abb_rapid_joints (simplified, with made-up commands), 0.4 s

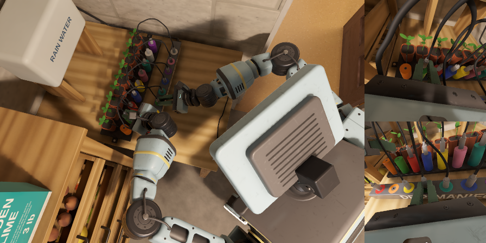R joints 117 23 -99 93 -154 34 70, 667 35 51, 71 56 -42, 62 -78 -1, 12. L joints 140 24 -118 93 -136 72 103, 707 174 113, 82 27 -51, 31 -95 0, 12. Torso joints 353. Base. Camera 320 202 1030, 22 -16 -96, -73 -68 -5
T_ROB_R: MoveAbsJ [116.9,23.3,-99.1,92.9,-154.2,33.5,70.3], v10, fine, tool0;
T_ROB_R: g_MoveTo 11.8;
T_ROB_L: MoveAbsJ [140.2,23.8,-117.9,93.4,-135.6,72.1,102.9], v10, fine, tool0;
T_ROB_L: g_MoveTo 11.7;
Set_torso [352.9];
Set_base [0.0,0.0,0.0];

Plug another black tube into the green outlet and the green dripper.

T_ROB_R: MoveAbsJ [116.8,23.3,-99.1,92.8,-154.2,33.4,70.2], v10, fine, tool0;
T_ROB_R: g_MoveTo 23.9;
T_ROB_L: g_MoveTo 0.0;
